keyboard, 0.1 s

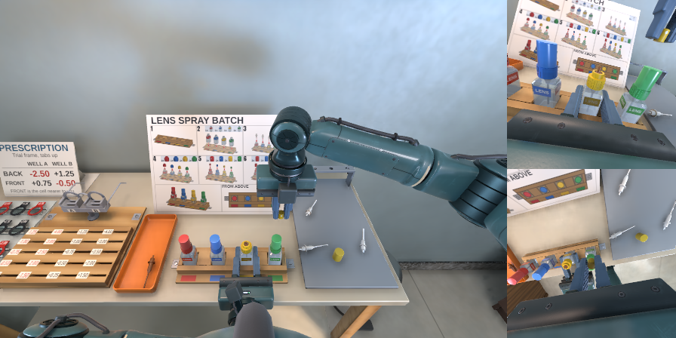R 61 397 321, 0 100 -2, 100 0 1, 13. L -17 511 288, -2 8 100, 100 0 2, 31. Base. Head 0 40. Camera 1361, 0 64 76, 100 0 0

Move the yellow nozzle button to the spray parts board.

R> d21 f5 w9 x6 L> x10
